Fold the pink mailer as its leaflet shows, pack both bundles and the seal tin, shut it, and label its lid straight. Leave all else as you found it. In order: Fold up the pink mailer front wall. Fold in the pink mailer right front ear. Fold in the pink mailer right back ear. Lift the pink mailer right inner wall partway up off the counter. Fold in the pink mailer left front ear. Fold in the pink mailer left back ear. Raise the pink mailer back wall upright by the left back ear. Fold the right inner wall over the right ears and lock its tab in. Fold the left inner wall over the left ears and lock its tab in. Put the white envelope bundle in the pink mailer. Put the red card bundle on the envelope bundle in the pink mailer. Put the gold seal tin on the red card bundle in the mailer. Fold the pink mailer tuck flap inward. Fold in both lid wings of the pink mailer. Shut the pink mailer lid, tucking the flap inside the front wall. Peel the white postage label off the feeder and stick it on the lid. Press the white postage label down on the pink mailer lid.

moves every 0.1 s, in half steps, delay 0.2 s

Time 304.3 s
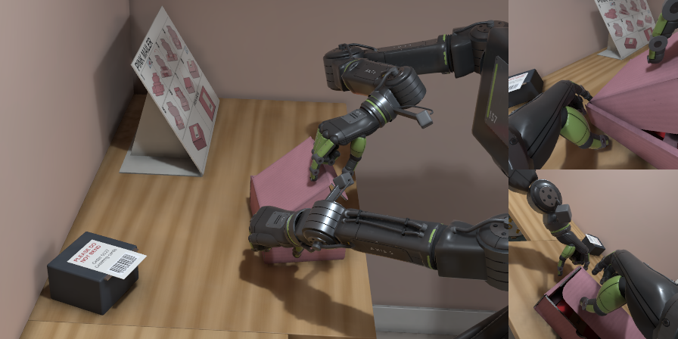C529 R541682572467593484417464458032t516515624i515579625m506544575r490540566l479539559e559662663 L518708556506586550586521454050t515498624i515409625m506456574r490460566l479461559e597657479

R492518500495498507500
R490516500
R490516502
R490518502498502502500
R494518501497502507500e503508505 Li501502501
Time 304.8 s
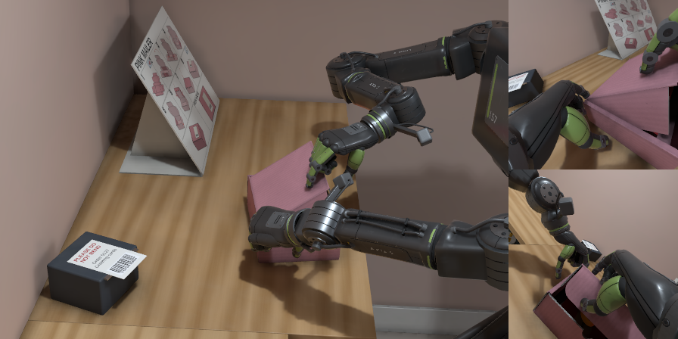C529 R539687572459589479421453460033t514514624i515579625m506544575r490540566l479539559e561667666 L518708556506586550586521454050t515498624i515409625m506456574r490460566l479461559e597657479

R498514502496500509500t500502500m500500501
R498508502 Li502505501
hold
Rt501504500m500500502 Li503507501
hold
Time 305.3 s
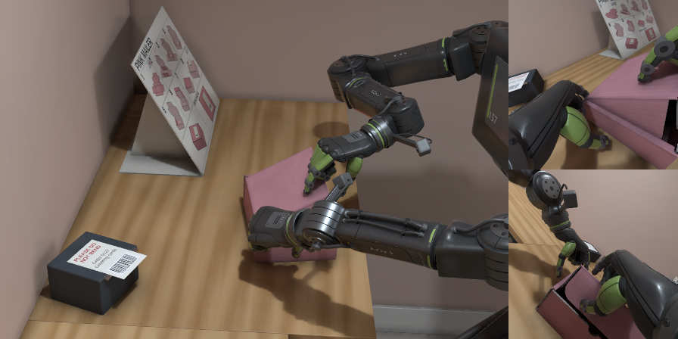C529 R539690572455586477423449461034t514512625i515579625m506543573r490540566l479539559e562669668 L518708556506586550587521455052t515498624i514405625m506456574r490460566l479461559e597657479

R497500503t501505500m500500503 Li503507501
R495498503499502504500 Li503508501
R491498504497502507500t501506500
R488500503498502502500 Li502509501
R486502501502500498500t500507499m499501502 Li502509501
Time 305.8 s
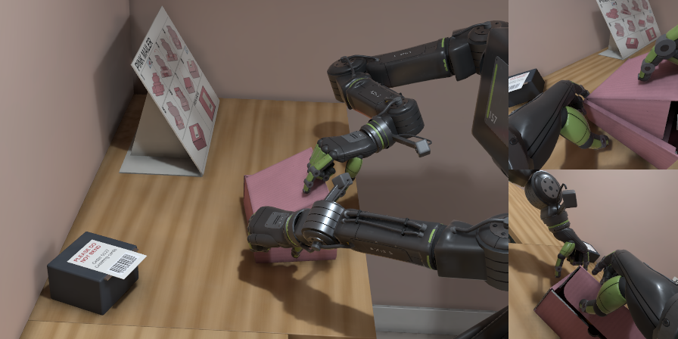C529 R538690572453585477424448462035t515511625i515579625m506543574r490540566l479539559e562670668 L518708556506586550587521455052t515498624i515406625m506456574r490460566l479461559e597657479

R489500498502500498500t499508499
R492498500m500500499
R496498501500500500500 Li502508500
R498498500
hold
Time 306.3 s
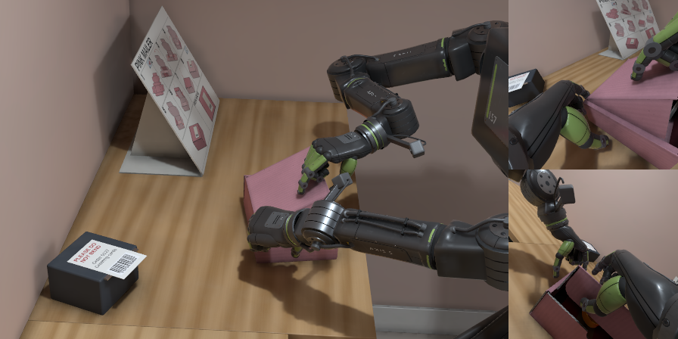C529 R536691572454586478423449462032t515514624i515579625m506544575r490540566l479539559e562669668 L517708556506586550587521455050t515498624i515408625m506456574r490460566l479461559e597657478

Li502506501
Li502505501
R502502502502498498500
R508510500504496491500
R513514501504496491500m500500499 Li501504501
R511514502500498498500
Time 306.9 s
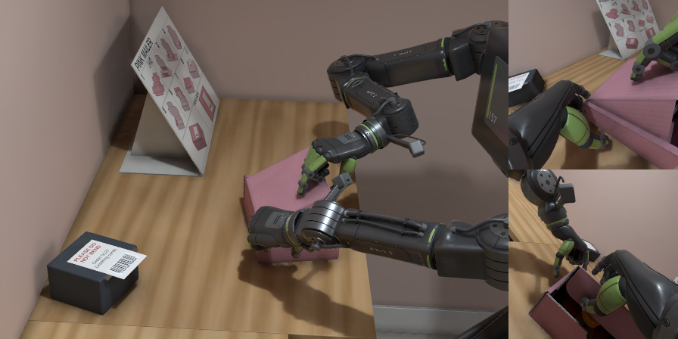C529 R536691572455587478422450461032t515515624i515579625m506544575r490540566l479539559e562669668 L518708556506586550587521455049t515498624i516410625m506456574r490460566l479461559e597657478

R509510502
R507504503498500502500t499505500 Li501502500
R502500502
Rt499505500i500498500m500499500 Li501501500
hold
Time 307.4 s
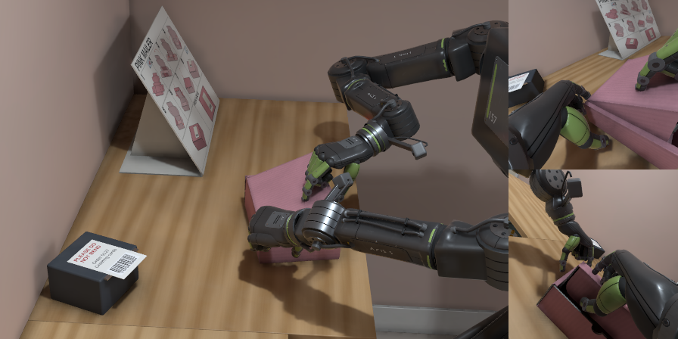C529 R538694573459588478422453459033t515515624i515580625m506544574r490540566l479539559e563670669 L518708556506586550587521455049t515498624i516411626m506456574r490460566l479461559e597657478

R502500502500500500500t499491501i500512501 Li500501500
R507502503502500498500t499488500i500514500 Li500501500
R507500503505500493500t499487500i500512500 Li501500500
R507498503509500484500t499490499i500503499 Li501500500
R507498505509500484500i500499500
R509500504506500490500t501500500 Li499500500
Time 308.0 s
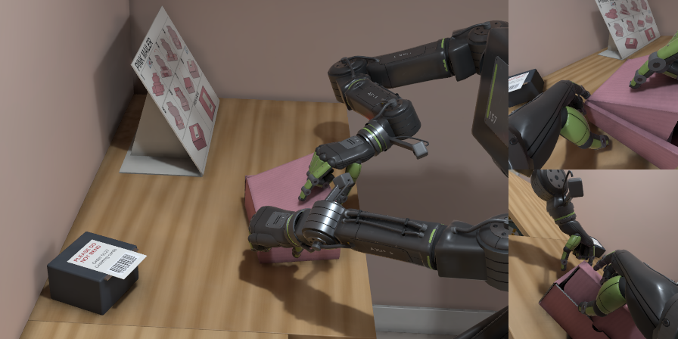C529 R539694573461590480420456459049t515505625i515593626m506544574r490540566l479539559e563670668 L518708556506586550586521454050t515498624i515410626m506456574r490460566l479461559e597657478

R511504504503500495500t501502500i500499500e498494498 Li499499500
R512512506e502500500
R512518506
R511524504
R509524504
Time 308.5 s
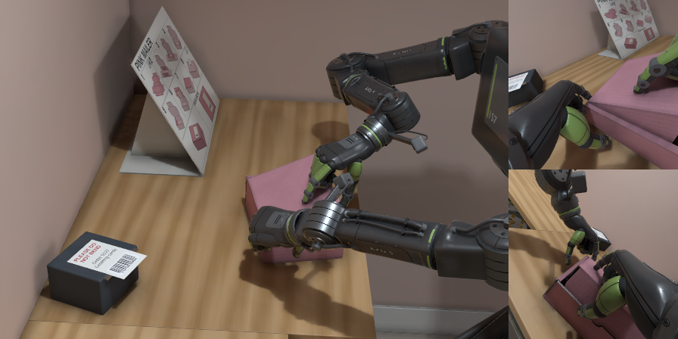C529 R542696574469594484417466457052t515501625i515593625m506544574r490540566l479539559e562668667 L518708556506586550586521454050t515498624i515409626m506456574r490460566l479461559e597657478

R507524505i500496501
R505522503
R504520501i500494501 L500498502
R502516502
R502512502i501494501
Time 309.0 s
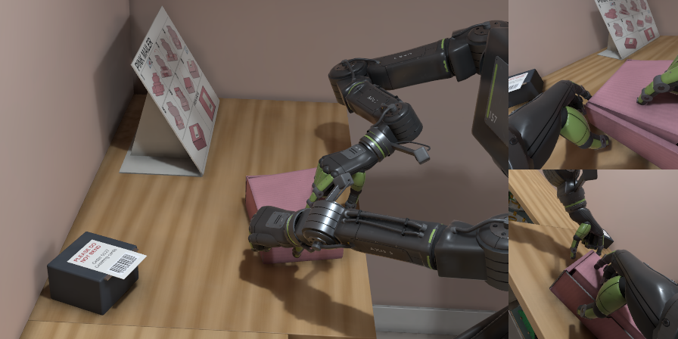C529 R543701574469594484417465457052t515502624i515595625m506543574r490540566l479539559e563672668 L518708556506586550586521454050t515498624i515409626m506456574r490460566l479461559e597657479

R500508502
Ri501493501
hold
hold
R498466511504494499500t500511500i500487500e491470514 L503460485t500488500i500511500
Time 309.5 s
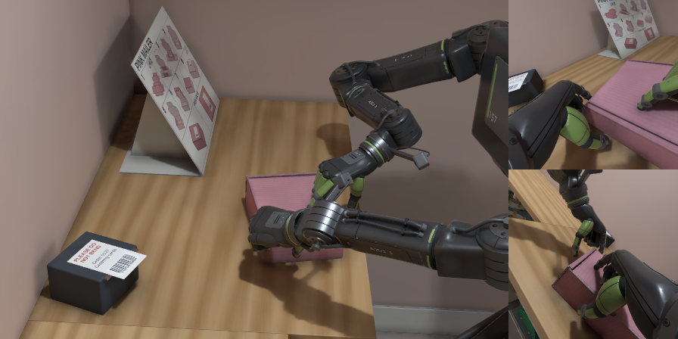C529 R543704574469594484417465457052t515502624i515593625m506543574r490540566l479539559e564673668 L518708556506586550586521454050t515498624i515409626m506456574r490460566l479461559e597657479

R493434522506484499500i500488500e488442529 L503422467
R487440532508476500500t500511500i500490500 L499410459499498506500t500489500i500510500
R482466539513470501500t500510500i500488500 L493422459498498511500t500493500i500506500r500500499
R479476544515466501500t500509500 L477446460498494519500t500498500i500502500r499500500
R477480544514466499500t500509500 L463472463500490527500t501494499i501509499m500500499r500500499
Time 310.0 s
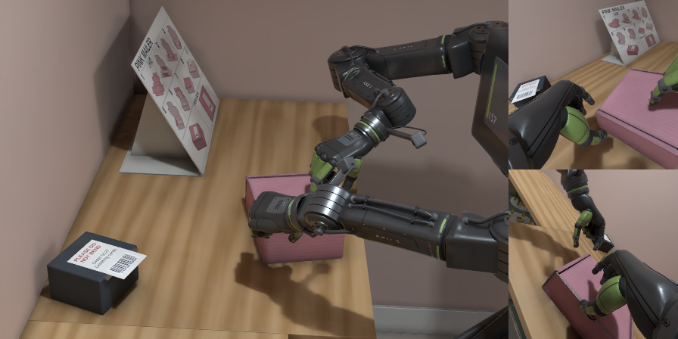C529 R542695578471595485422468447035t515512625i515581626m506543574r490540566l479539559e563664675 L517695550504586550586522455034t515487624i515420626m506456574r490460566l479461559e600652475

R475480543512466499500t500502499i500494499 L460490466499488531500t500501500i500499500m500500501r500500501e511506493
R477480542513466501500t501511498i502486497m500500498r500500498l500501498 L460496468499486531500e509512496
R479480544513466501500t500502499i500497499m500501500r500500501l500501500 L460496470499486531500m500500501e504524501
R479482544513466501500t500509499i500494499m500500499r500500499l500500499 L460500470499488531500e505530503
R479482544515466501500t499497501i498508501m500500501r500500501l500499501 L460500470499488531500e500540508
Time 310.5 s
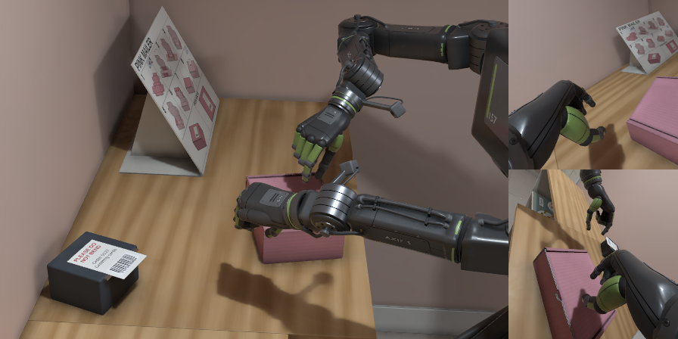C529 R535689590475596489443476421016t515523624i516566625m506543574r490540565l479539559e569651691 L507687540479585549582542462029t515483624i515423626m506456575r490460566l479461559e604652472

R479482544514466499500i499506501m500500501 L459498472499488531500e501550512
R479480542512466499500l500500501 L459498472499488531500
R479480542513464501500 L459500472499486531500
R479480542515464501500 L459500472499486533500
R481482541515466501500 L458498470497488533500
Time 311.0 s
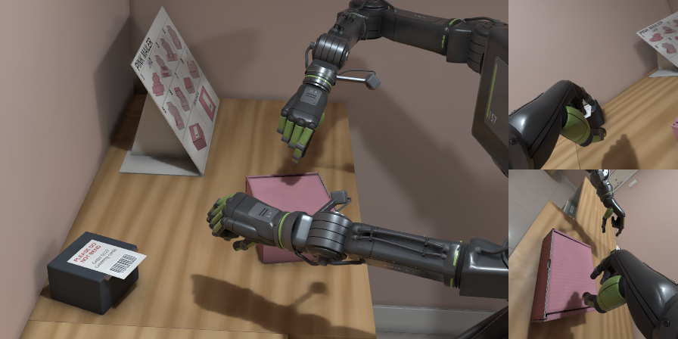C529 R529684602478597493472487405017t515524624i515569625m506544574r490540566l479539559e574643698 L494687532450574544570565470031t515485624i515422626m506456575r490460566l479461559e604664475

R481482541515466501500 L460502468497488531500
R482482539513466501500 L463500472498488529500
R491488523506478501500 L478500483500492518500
R498494509
R502498502502500500500
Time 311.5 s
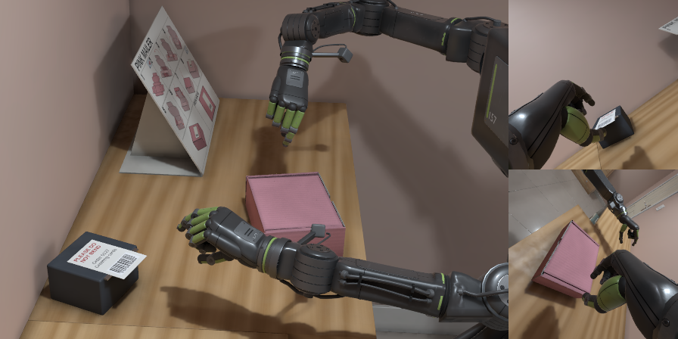C529 R523680613479598498504499400018t515524624i515570625m506544574r490540566l479539560e573641698 L481687523426557536552582477031t515485624i515422626m506456575r490460566l479461559e602686490

R504498499
hold
hold
R502500500
R502502500
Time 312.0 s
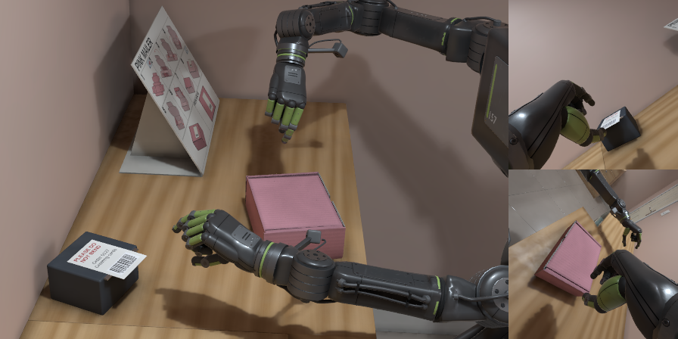C529 R522679614479598498507500400018t515524624i515570625m506544574r490540566l479539560e573641698 L480687522424555535550584478031t515485624i515422626m506456575r490460566l479461559e602688493

hold
hold
hold
B504500501
B514500504
B525500506
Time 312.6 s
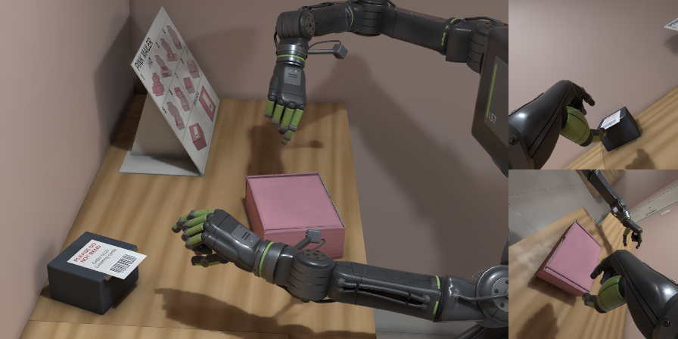C529 R522680614479598498507500400018t515524624i515570625m506544574r490540566l479539560e573641698 L480687522424555535550584478031t515485624i515422626m506456575r490460566l479461559e602688493

B530501507
B525501506
B513500504
hold
hold
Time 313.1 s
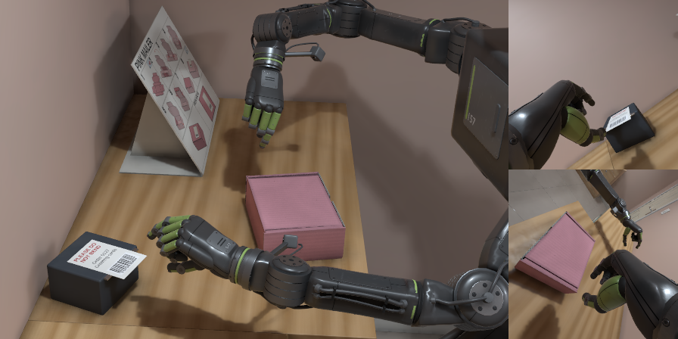C529 R509681610480598498509500400018t515524624i515570625m506544574r490540566l479539560e559641694 L468688517423555533551584479031t515485624i515422626m506456575r490460566l479461559e592688490

hold
hold
hold
hold
hold
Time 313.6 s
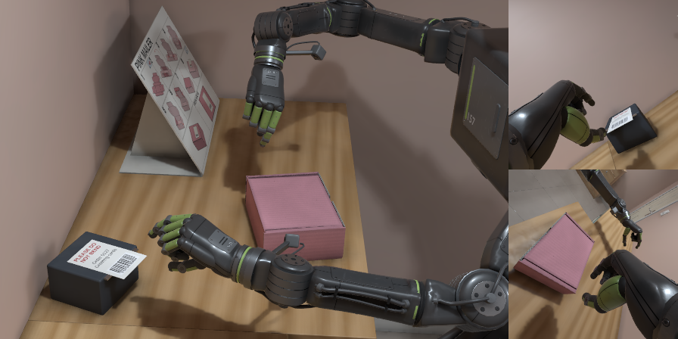C529 R510679610479598498509500400018t515524624i515570625m506544574r490540566l479539560e559641694 L470687517423554533550584479031t515485624i515422626m506456575r490460566l479461559e592688490

L506494501
hold
L500500502t500494500i500505500
L489520515i500506500
L477542529t500494500i500506500
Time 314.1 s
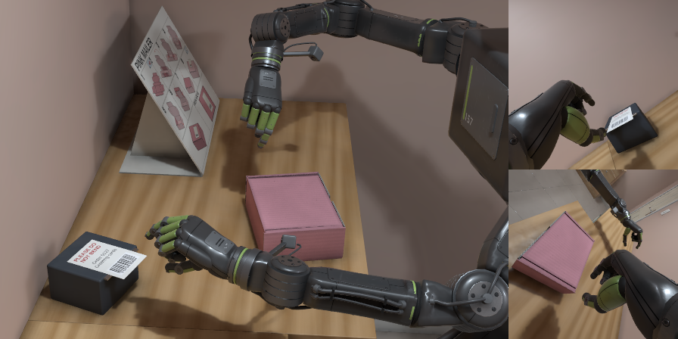C529 R510680610479598498509500400018t515524624i515570625m506544574r490540566l479539560e559641694 L470687517423554533550584479031t515485624i515422626m506456575r490460566l479461559e592688490

L475552528500502500500t500495500i500506500
L479548517t500496500i500506500
L476534513t500496500i500506500
L472518514t500496500i500506500
L470506512t500495500i500506500
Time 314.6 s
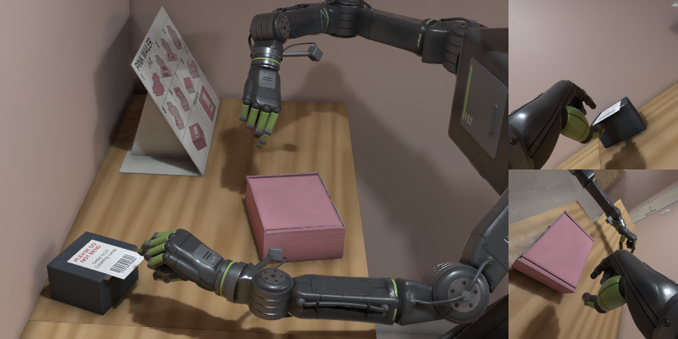C529 R509680610479598498509500400018t515524624i515570625m506544574r490540566l479539560e559641694 L464698522423555534550584478018t515477625i515430626m506456575r490460566l479461559e586692501

L470500512t500495500i500506500
L478498511t500495500i501507500
L487496507t500495500i501507500
L495496503t500495500i501507500
L500496500t500495500i501507500
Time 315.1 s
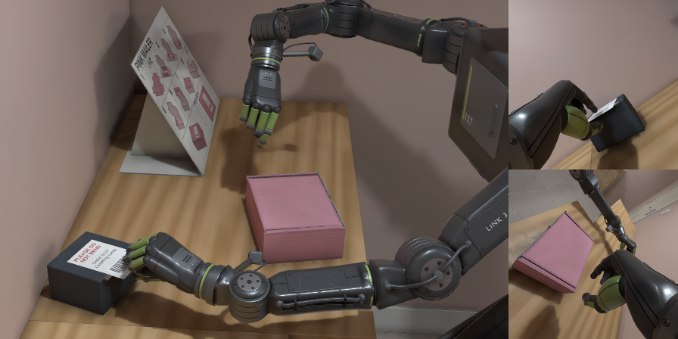C529 R509680610479598498509500400018t515524624i515570625m506544574r490540566l479539560e559641694 L456701526423555534550584478007t515470625i516440626m506456575r490460566l479461559e577687510

Lt500495500
Lt499495500i500504499
Lt500494499i500502499
Lt500495498i501506498m500500499r500500499
Lt501491497i502511496m500500497r500500498l500499499
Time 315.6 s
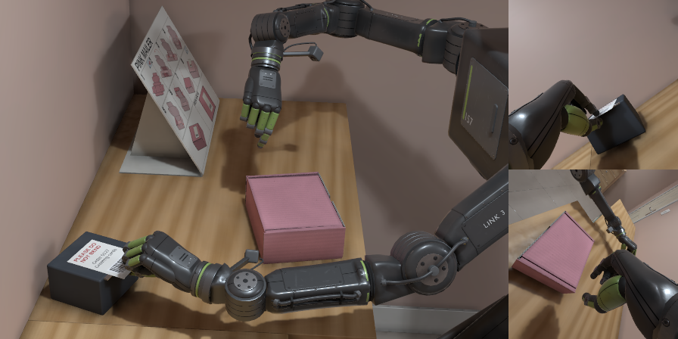C529 R510680610479598498509500400018t515524624i515570625m506544574r490540566l479539560e559641694 L455701526423555534550584478000t515465625i517447626m506456575r490460566l479461559e576686511

Lt501487495i502515494r500500497l501500497
Lt501486495i502514495m500500497r500500497l501500497
Lt501486495m500500497r500500497l501499497
Lm500500497r500500497l501500497
L506502499t501488496m500500497r500500497l500500498
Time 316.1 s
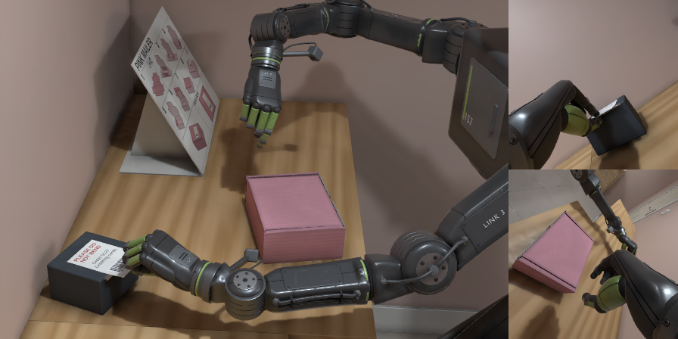C529 R510680610479598498509500400018t515524624i515570625m506544574r490540566l479539560e559641694 L455700526423554534550584478000t515462624i517450625m507456572r490460564l479461557e576685511

L510498498m500500497r500500497l500500498
L513492495m500500497r500499497l500500498
L521486492
L528478488m500500497r500499498l500499498
L530470486
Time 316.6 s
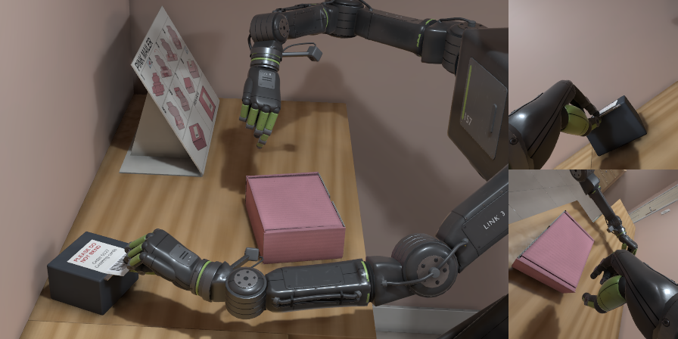C529 R509680610480598498509500400018t515524624i515570625m506544574r490540566l479539560e559641694 L455699526423554534550584478000t515461624i517449625m507456567r490460559l479460553e577687510

L526464489e524500458
L528462488t502489496m500499498r499499499l500499499
L536456485
L543452483
L549452480r500498499l500499500
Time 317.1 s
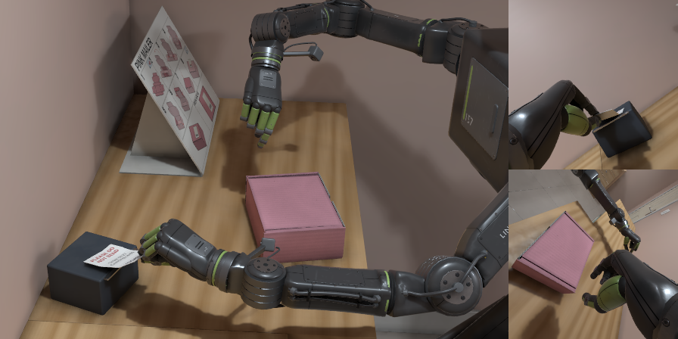C529 R510680610479598498509500400018t515524624i515570625m506544574r490540566l479539560e559641694 L462692523423555534550584478000t515461624i517451625m507456563r490459557l478459551e585689499

L551454481
L547468499500496500500
L539484521500492502500
L536488536502490502500
L536490538504490501500e510420447
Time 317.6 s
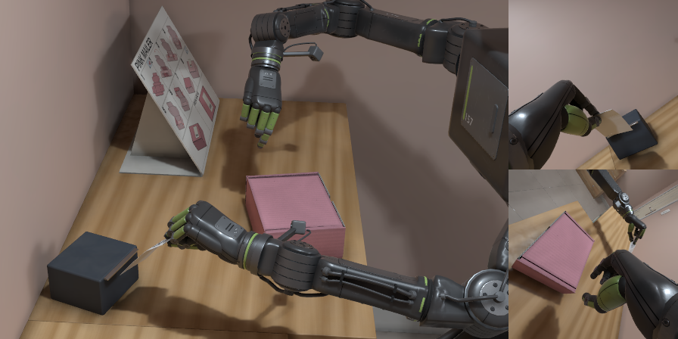C529 R510680610479598498509500400018t515524624i515570625m506544574r490540566l479539560e559641694 L474681519423555532550584479000t515461624i517451625m507455562r490457556l478458551e596684482

L551492541504486501500e510434461
L566496556504482499500e509452474
L572492561502478500500
L572492565502478502500
L571492567504480501500
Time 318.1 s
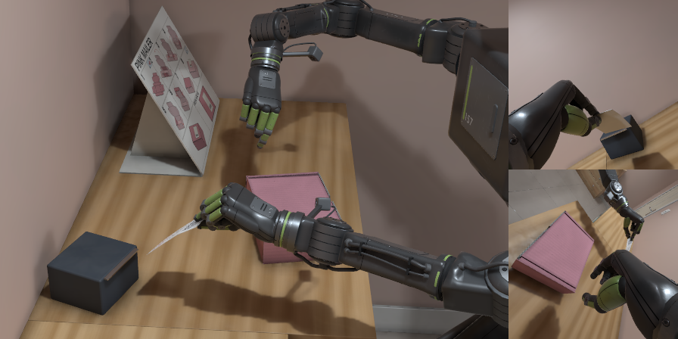C529 R510680610479598498509500400018t515524624i515570625m506544574r490540566l479539560e559641694 L487678530418552524551585488000t515461624i517451625m507455562r490457556l478458551e600666470

L569492570504480501500t503488496e481534526
L568492572504480501500
L562494573504480501500
L557496578502482502500
L553498581502482502500
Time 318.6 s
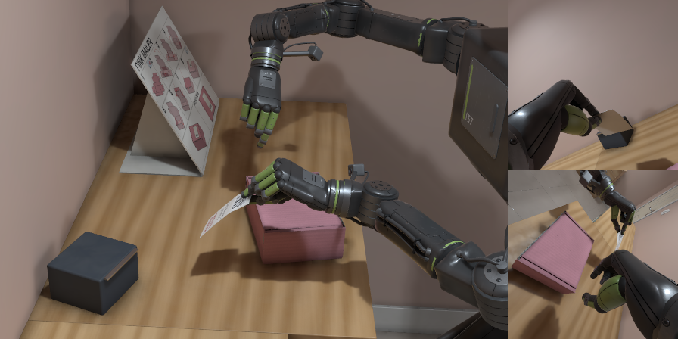C529 R510680610479598498509500400018t515524624i515570625m506544574r490540566l479539560e559641694 L507676548415551510552586502000t515461624i517451625m507455562r490457556l478458551e596671475

L550500584502482502500
L548502584502484502500
L548504584504486501500
L548504584504486501500e492568622
L546504585502484502500e521582634
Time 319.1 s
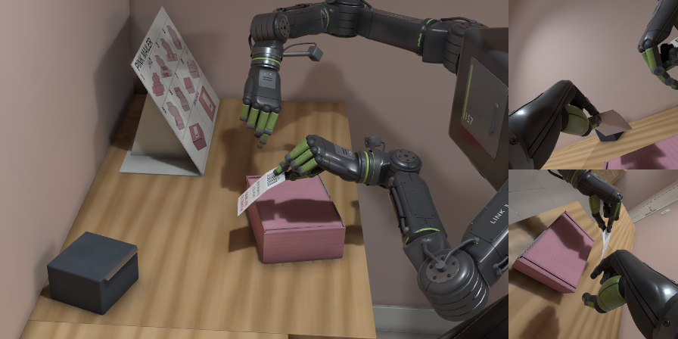C529 R510680610479598498509500400018t515524624i515570625m506544574r490540566l479539560e559641694 L521676570414551497550586512000t515461624i517451625m507455562r490457556l478458551e583686498

L545504581502484502500e541576632
L531500553502490502500e534544587
L514498518e515516532
hold
hold
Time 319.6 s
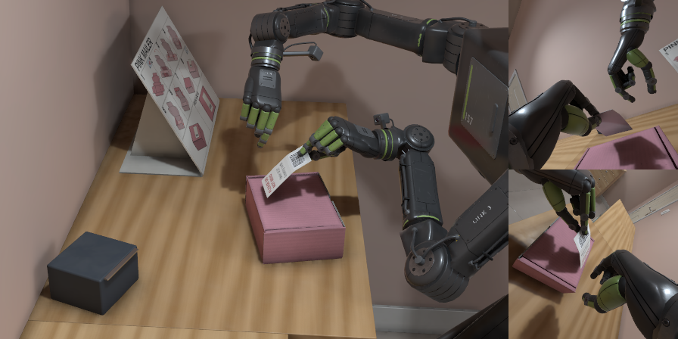C529 R510680610479598498509500400018t515524624i515570625m506544574r490540566l479539560e559641694 L533677590415550487547586521000t515461624i517451625m507455562r490457556l478458551e588703530

hold
hold
L502498500
L502500498
Lt504488496i502511496
